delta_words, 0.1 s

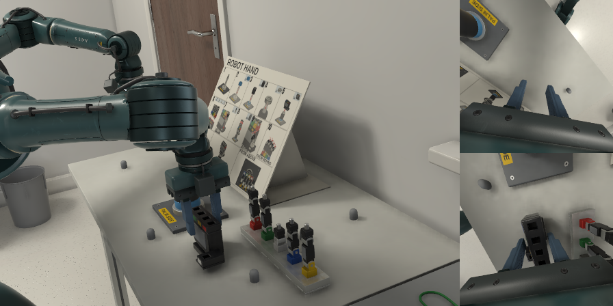R -101 503 953, 1 100 0, 90 -1 43, 45. L -270 414 1317, 0 100 0, -82 0 58, 40. Base. Camera 567, -4 36 93, 99 10 0

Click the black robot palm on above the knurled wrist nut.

R right 0 tipaway 0 close 26 L right 0
